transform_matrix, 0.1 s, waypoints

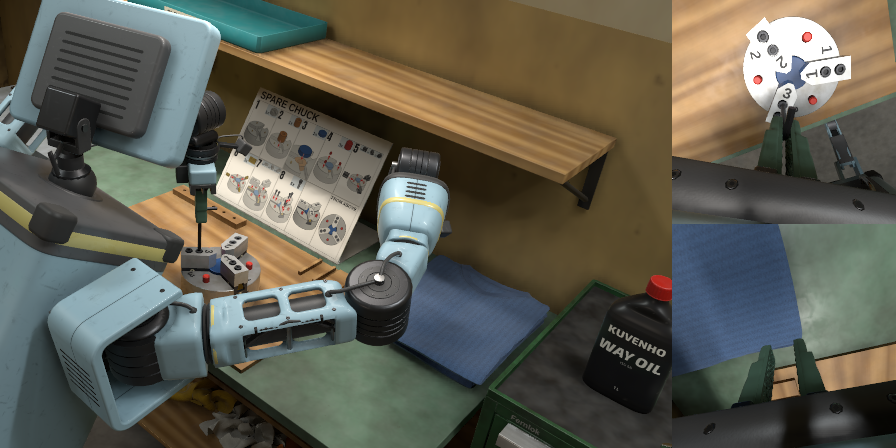R 600 -321 161, 0 -1 -100, -100 -1 0, 22. L 404 19 193, 2 -2 -100, -57 -82 0, 6. Base. Camera -377 -901 893, 69 52 -50, 65 -75 11
right matrix: 0.005 -1.000 -0.004 0.600 -1.000 -0.005 -0.006 -0.321 0.006 0.004 -1.000 0.161; gripper: 0.022
left matrix: 0.823 -0.568 0.020 0.404 -0.568 -0.823 -0.019 0.019 0.027 0.004 -1.000 0.193; gripper: 0.006
base: 0.000 0.000 0.000

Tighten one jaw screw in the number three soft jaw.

right matrix: 0.005 -1.000 0.000 0.600 -1.000 -0.005 0.001 -0.322 -0.001 0.000 -1.000 0.162
left matrix: 0.990 0.140 0.028 0.404 0.140 -0.990 0.001 0.020 0.028 0.003 -1.000 0.193; gripper: 0.000
